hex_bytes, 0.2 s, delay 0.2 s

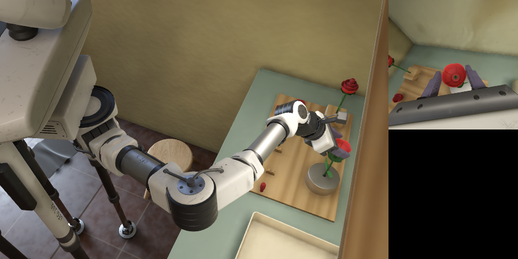R 421 777 567, 78 62 3, 4 1 -100, 57. Base. Camera 998, 0 78 63, 100 0 0

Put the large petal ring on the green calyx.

7CE7F881B80080080089C800800800
